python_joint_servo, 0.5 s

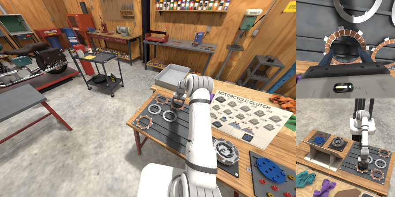R joints 0 54 74 0 52 10, 720 -3 894, 0 -1 -100, 18 98 -1, 80. Torso joints 546. Base. Camera 6 165 1584, 73 12 -68, 17 -99 0
arm.servo_j([0.004, 0.950, 1.294, -0.006, 0.901, 0.183])
arm.gripper.move(0.080)
torso.move(0.546)
base.move(0.000, 0.000, 0.000)

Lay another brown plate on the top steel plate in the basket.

arm.servo_j([0.092, 0.686, 1.687, -0.009, 0.776, 0.168])
arm.gripper.move(0.083)
